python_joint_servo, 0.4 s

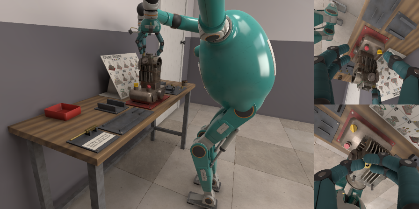R joints 121 16 -70 68 96 -96 131, 470 135 976, 0 0 -100, 60 -80 0, 3, tips 0 -11 130, 12 3 128, -12 13 132. L joints 93 125 -61 136 123 -72 -121, 327 326 1003, 11 -24 -97, 91 42 0, 63, tips 0 41 145, 12 -39 147, -12 -39 147. Torso joints 419. Base. Camera -89 1158 1063, 38 -86 -33, -91 -42 4
right.servo_j([2.113, 0.278, -1.224, 1.185, 1.674, -1.677, 2.292])
right.gripper.move(0.003)
right.move_thumb(0.000, -0.011, 0.130)
right.move_index(0.012, 0.003, 0.128)
right.move_middle(-0.012, 0.013, 0.132)
left.servo_j([1.625, 2.174, -1.068, 2.365, 2.138, -1.251, -2.104])
left.gripper.move(0.063)
left.move_thumb(0.000, 0.041, 0.145)
left.move_index(0.012, -0.039, 0.147)
left.move_middle(-0.012, -0.039, 0.147)
torso.move(0.419)
base.move(0.000, 0.000, 0.000)

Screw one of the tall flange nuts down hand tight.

right.servo_j([2.112, 0.290, -1.231, 1.192, 1.680, -1.671, 2.945])
right.gripper.move(0.000)
right.move_thumb(0.000, -0.005, 0.126)
right.move_index(0.012, 0.004, 0.128)
right.move_middle(-0.012, 0.005, 0.127)
left.servo_j([1.624, 2.172, -1.069, 2.365, 2.137, -1.250, -2.103])
left.move_index(0.012, -0.040, 0.147)
